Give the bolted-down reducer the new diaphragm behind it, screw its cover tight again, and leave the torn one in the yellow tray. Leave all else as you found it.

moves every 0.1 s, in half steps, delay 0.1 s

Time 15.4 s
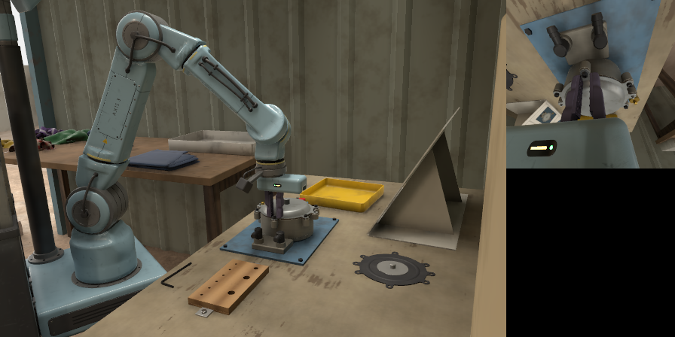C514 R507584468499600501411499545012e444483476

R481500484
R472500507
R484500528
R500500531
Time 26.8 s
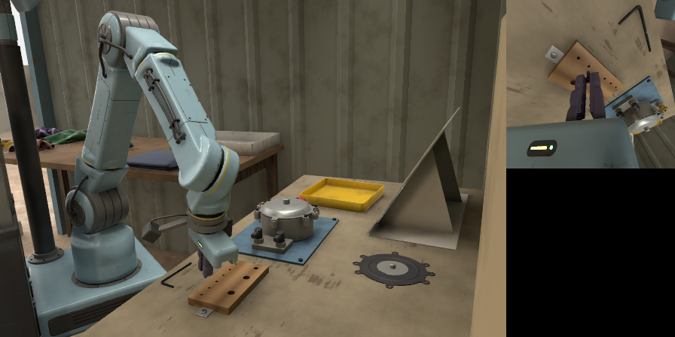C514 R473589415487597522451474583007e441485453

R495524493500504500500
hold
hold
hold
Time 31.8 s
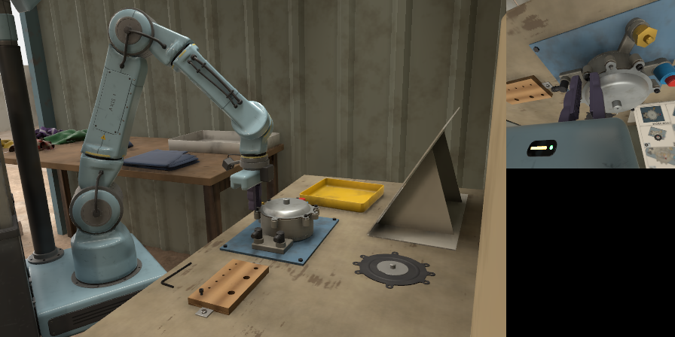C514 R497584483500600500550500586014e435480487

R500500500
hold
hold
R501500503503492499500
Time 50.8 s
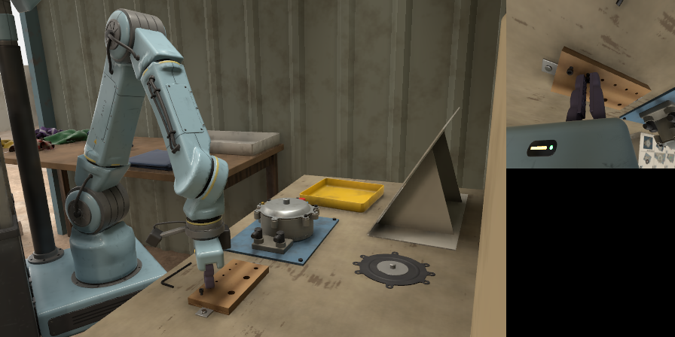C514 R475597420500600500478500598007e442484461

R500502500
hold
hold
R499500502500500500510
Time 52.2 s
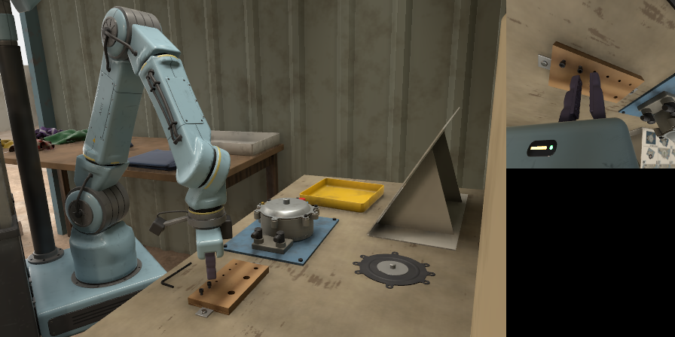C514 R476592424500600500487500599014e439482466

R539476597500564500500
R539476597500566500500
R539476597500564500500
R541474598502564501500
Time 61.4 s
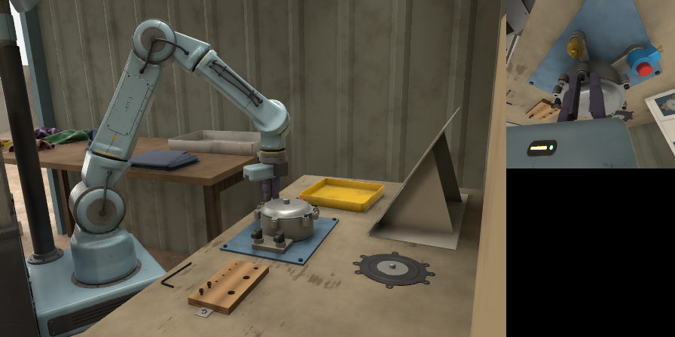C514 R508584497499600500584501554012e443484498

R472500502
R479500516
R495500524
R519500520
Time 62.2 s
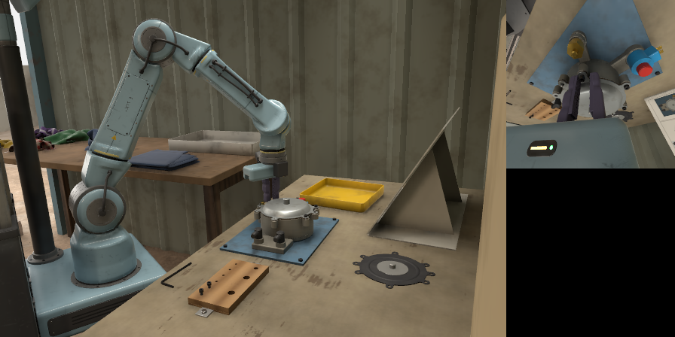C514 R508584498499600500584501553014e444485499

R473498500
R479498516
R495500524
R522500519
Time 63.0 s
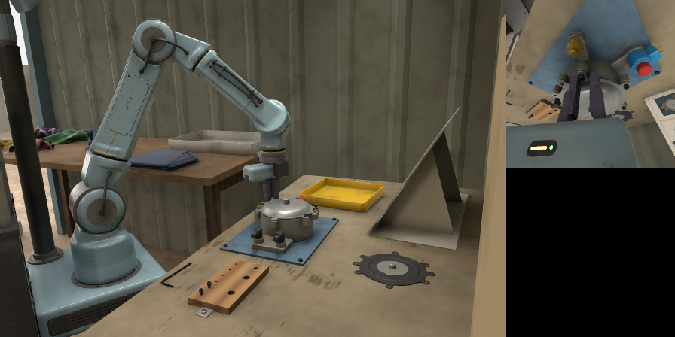C514 R509584498499600500584501554014e444485499

R480498495
R490500506500500500488
R494500508
R498500504
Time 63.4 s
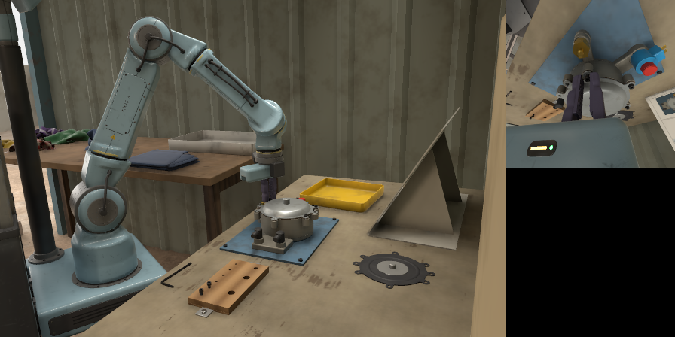C514 R506584498500600500584500554008e441483498

R501500503
R501500503500492500500
R499496502500454500500
R498494504500420500500
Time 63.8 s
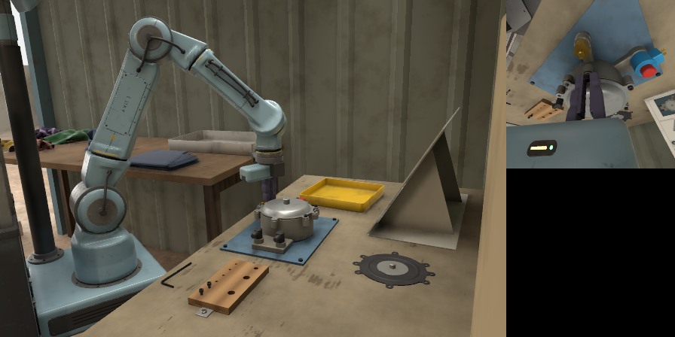C514 R506584498500600500580500560007e441483498

R499494502500438500500
R500496500
hold
R500498500
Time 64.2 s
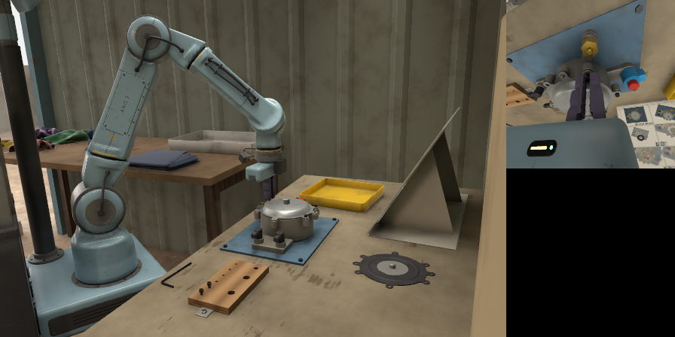C514 R506583498500600500555500584007e441483495

hold
hold
R500474500
R497452492
R484454459496508503500
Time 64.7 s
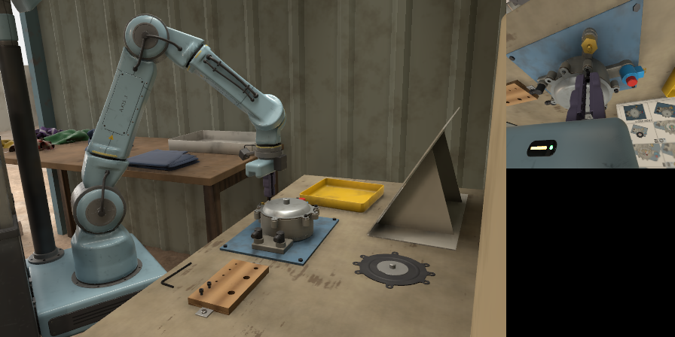C514 R506577498500600500555500583007e438481494

R474474421493518505500
R465490394492524507500
R461502383492526507500
R460514381491528509500
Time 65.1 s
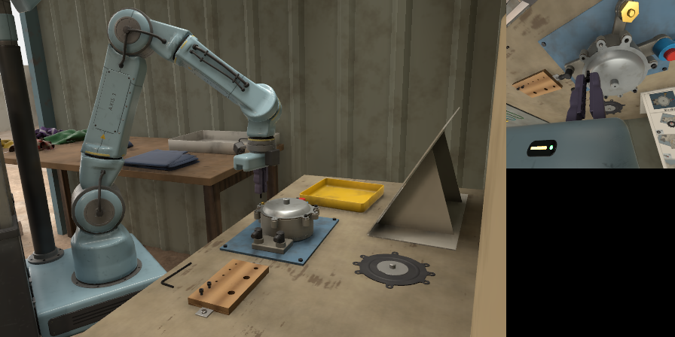C514 R499574477495600495568507573007e433479488

R460522382491528509500
R460528385491526509500
R460532382491526509500
R460534385491526509500
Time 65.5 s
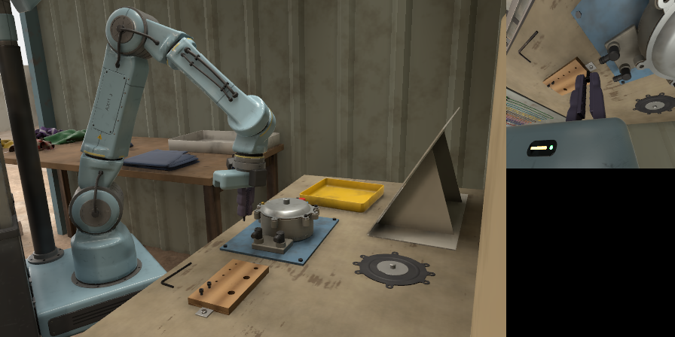C514 R491579454488599492579515559007e435480484

R461536388493526510500
R464536391493526510500
R467536404495522511500
R479540438496514507500
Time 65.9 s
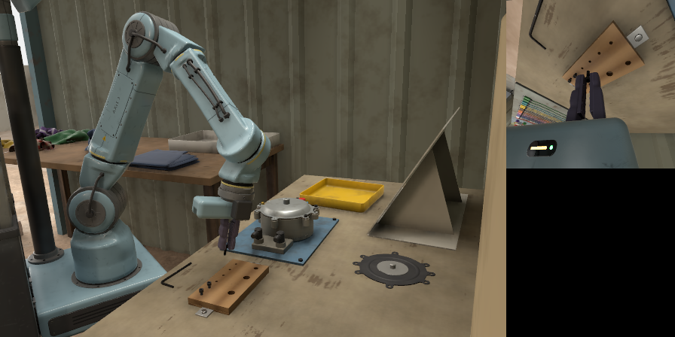C514 R481588428477597490588525540007e449485477

R492542471
R499526493498502499500
R498508499
hold
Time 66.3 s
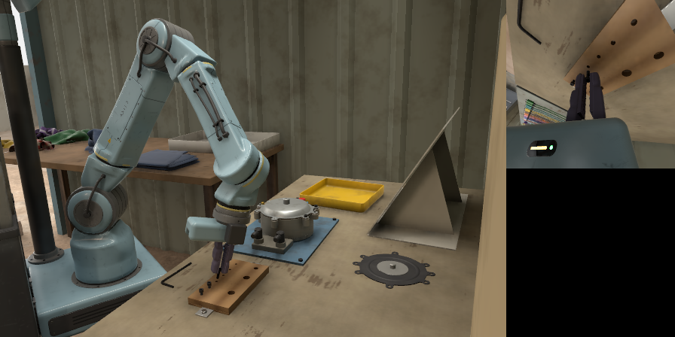C514 R480594424476597490589526537007e454488474

hold
hold
R499504502
R496506503
R496506503
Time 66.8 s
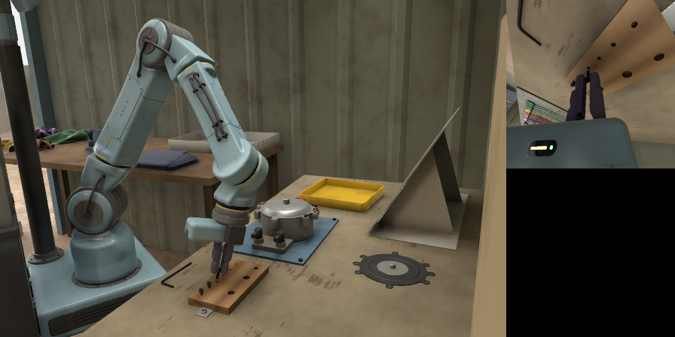C514 R480594424476597490589526537007e454488474

R502506501
hold
R504502502
R502502501505500489500
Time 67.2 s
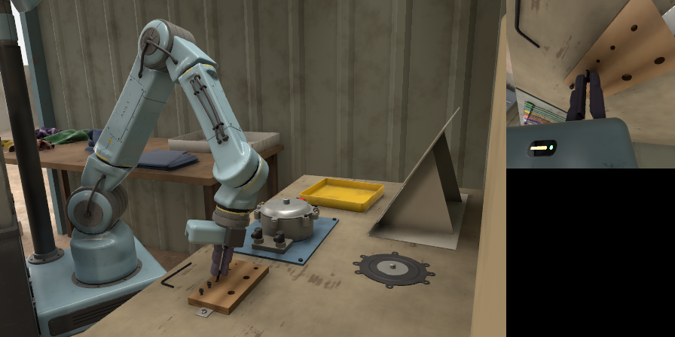C514 R480595425476597490589526537007e455488474

R500502500511500477500
R496504498513500473500
R495506497513500473500
R495510497509500478500
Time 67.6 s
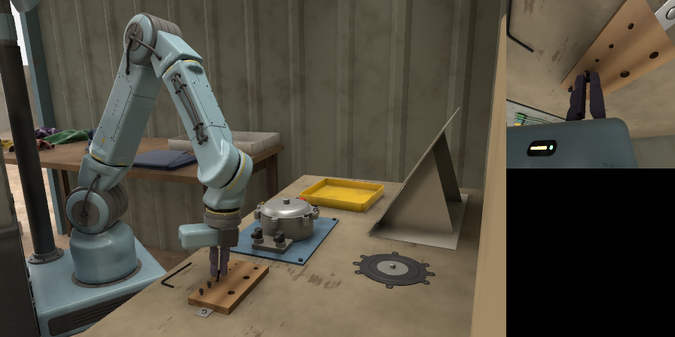C514 R480595425492600497592508539007e449485470

R496514498
R502500501499500502500
R502500501501500503500
hold
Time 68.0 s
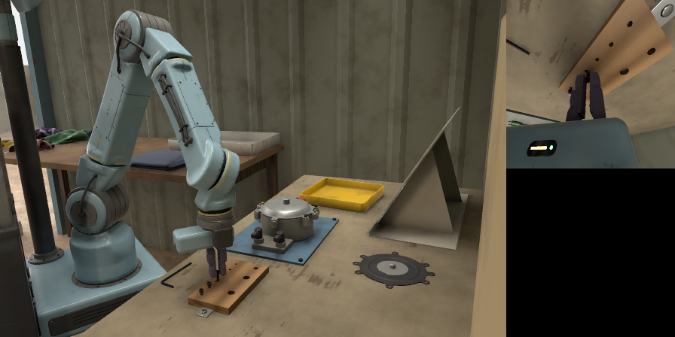C514 R480595425499600500592501539007e444484467

hold
hold
hold
R496494500504500487500
R494490499510500474500
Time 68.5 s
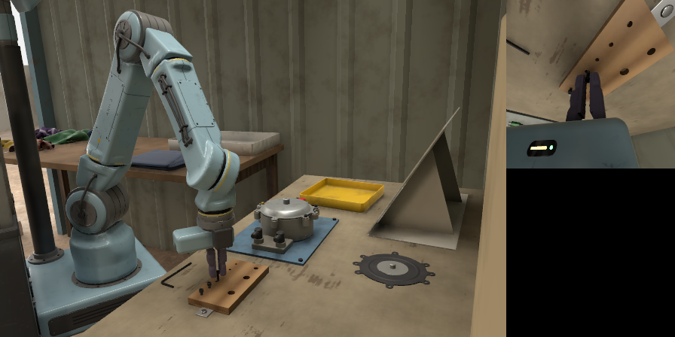C514 R479595425500600501592499539007e444484467

R492488494514500467500
R495494496514500467500
R496496498508500479500
R500498500502500492500
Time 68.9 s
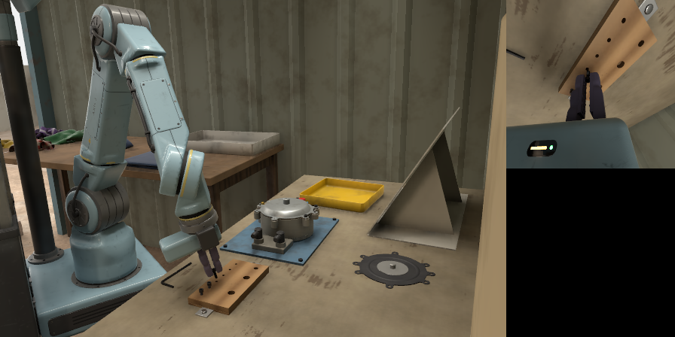C514 R478593424524597510589474537007e434481461

hold
hold
R500502500
R500506500501500503500
R502508501
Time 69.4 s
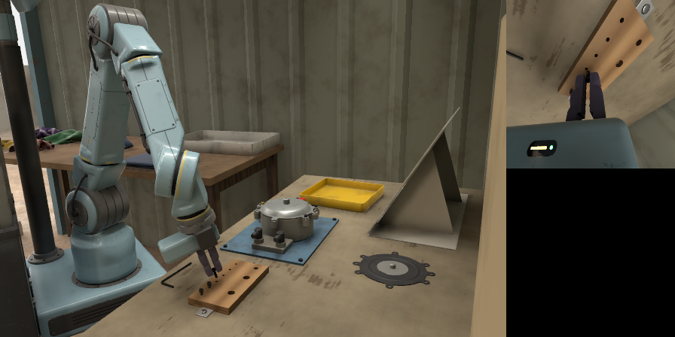C514 R478593424525596510589473537007e434481460

R502508501
R498506499
R496504498
R496502500499500502500
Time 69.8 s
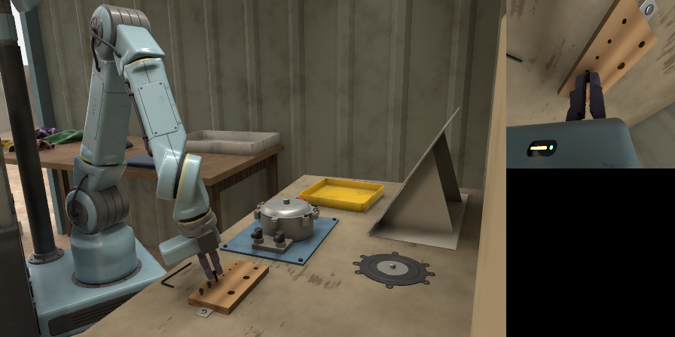C514 R478595424524597510589474537007e435482460

R499504502496500513500
R502504501490500524500
R504506502489500528500
R504506502488500525500
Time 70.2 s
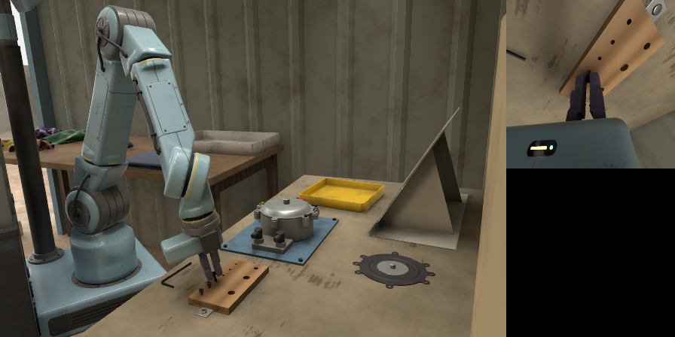C514 R478595424514599507591484538007e438482462

R504506502490500520500
R502508501495500511500
R500508500
R500506500
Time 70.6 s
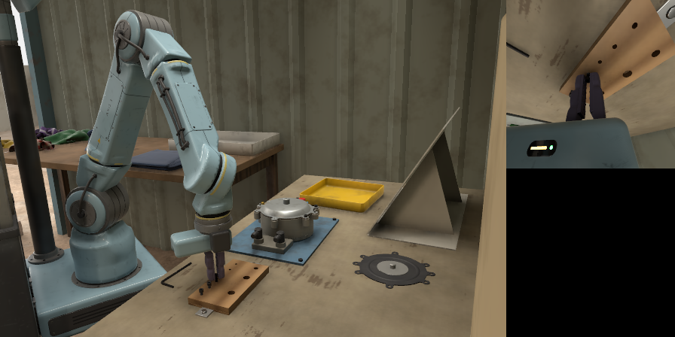C514 R478597424500600500592500539007e445484466

hold
hold
R500500500500500500510
R500500500500500500507
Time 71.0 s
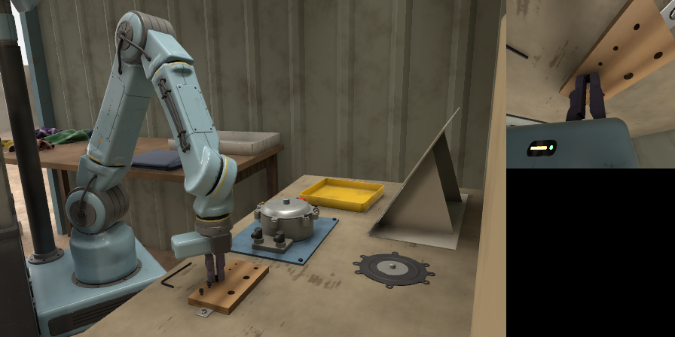C514 R478597424500600500592500539007e446485466

hold
hold
hold
R502500501
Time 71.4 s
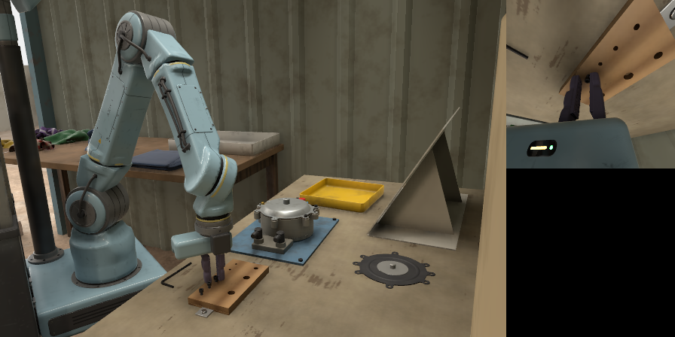C514 R478597424500600500592500539014e446485466

R505498503
R509482509500494500500
R513460520500486500500
R529454550500468500500
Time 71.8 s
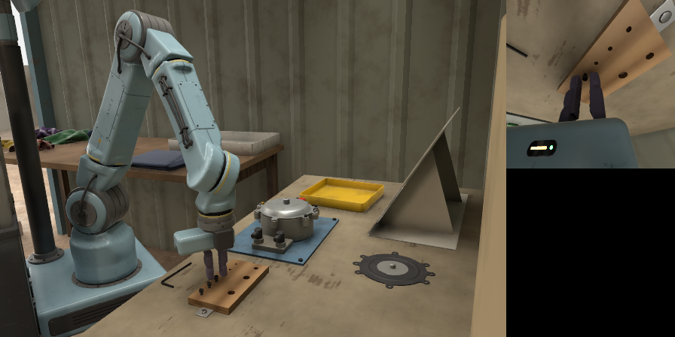C514 R480593427500600500590500543014e443483468

R548458584500448500500
R558462604500436500500
R558462604500434500500
R560466605500434500500
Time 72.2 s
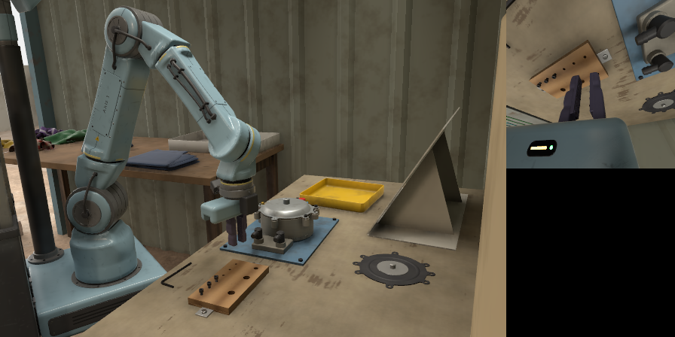C514 R492584447500600500562500578014e437480476

R560468605500432500500
R561468608500430500500
R561472608500432500500
R561480608502432501500
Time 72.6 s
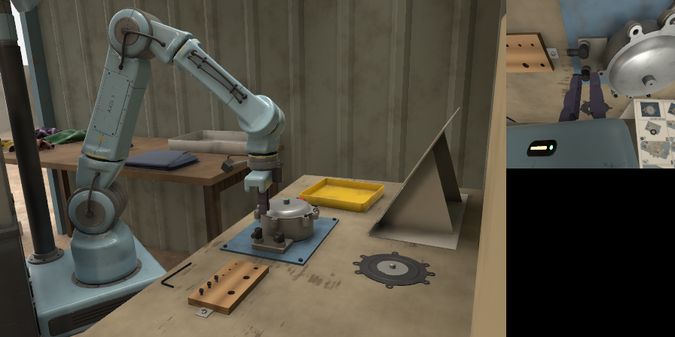C514 R504578467500600500521501598014e438480480

R561488608502432501500
R561498608501432498500
R560512605501434498500
R545526577500450500500
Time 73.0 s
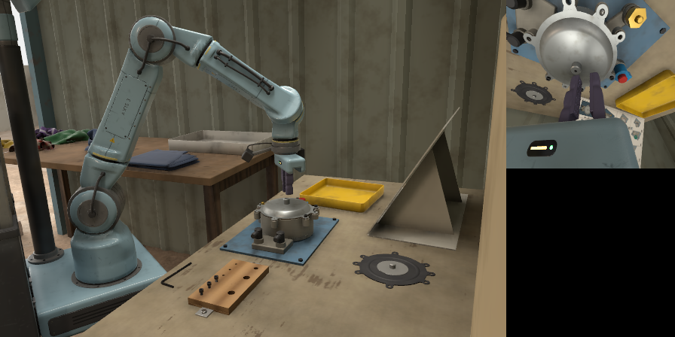C514 R518576491500600500469500595014e446484486

R526534546500470500500
R512524521503486499500
R505510504
hold
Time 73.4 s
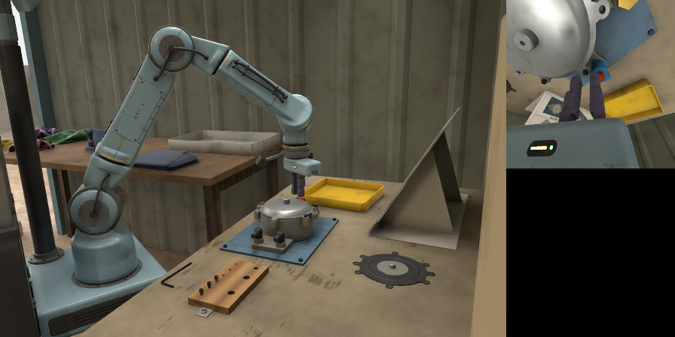C514 R523582500499600500450499586014e454489490

R500500500
R500502500
R501508498
R503516499498502499486
R503514499
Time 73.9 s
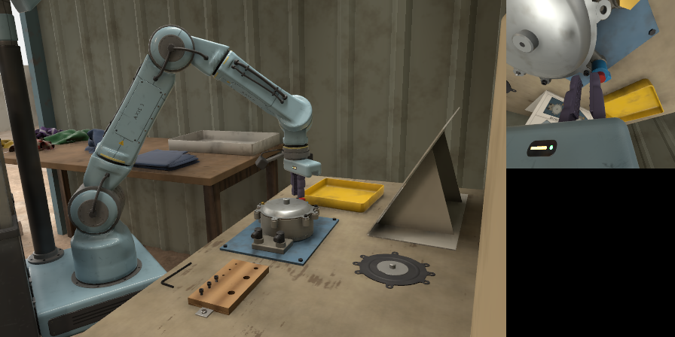C514 R523583500500600500450499587014e455489490

R500506500
hold
hold
hold
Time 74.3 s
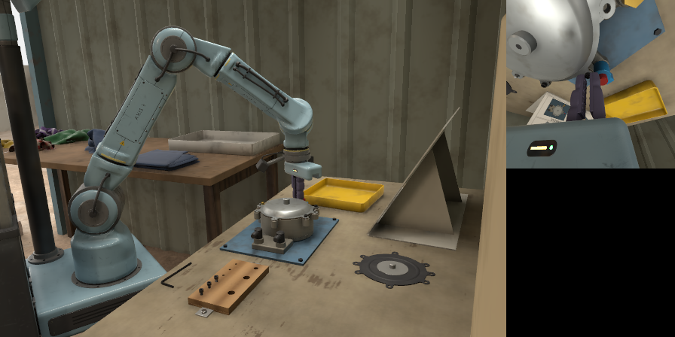C514 R524584500500600500451500587006e455489490

R498504504500496500500
R496504503500464500500
R495504502501426503500
R496504500501404503500
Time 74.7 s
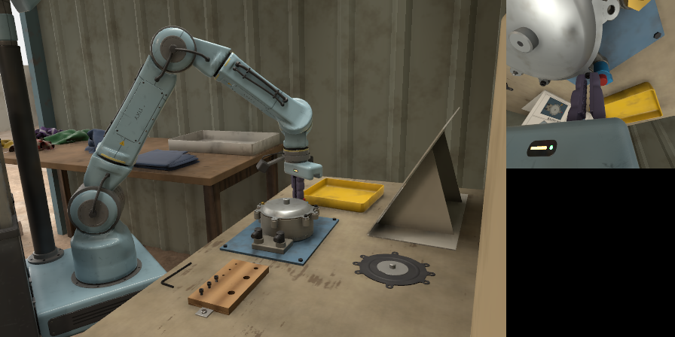C514 R523584500501600499435501576006e455489488

R494504499500400500500
R494504499500398500500
R495504497499402502510
R496504500499456502506
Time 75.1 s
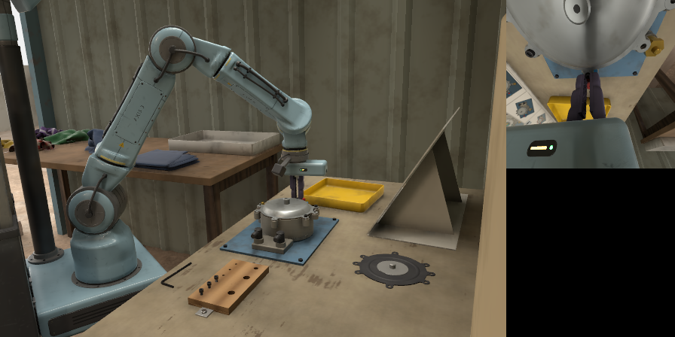C514 R523584499501600500402501521006e455489484

R497502501500528500500
R498502504502566501500
R503502504502574501500
R509500500500552500500
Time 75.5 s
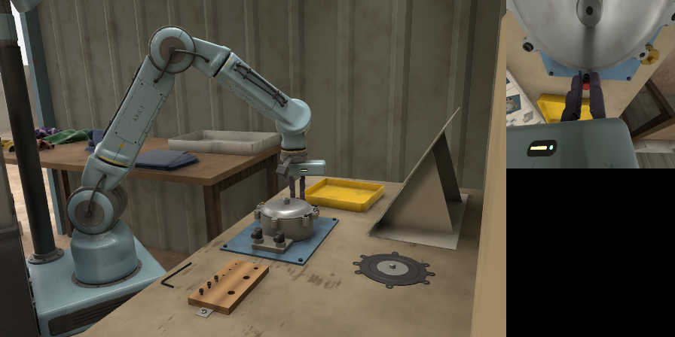C514 R522584500500600500403500524012e455489484

R513500495
R508500484
R500500473499500497500
R485500481
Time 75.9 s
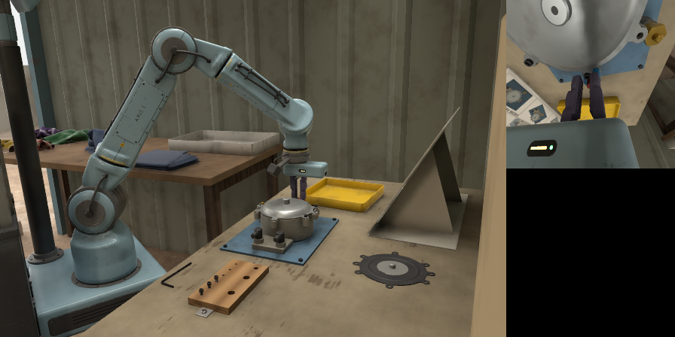C514 R523584499499600501411499546012e456489485

R473500505
R480500528
R498500532
R514500518501498503500
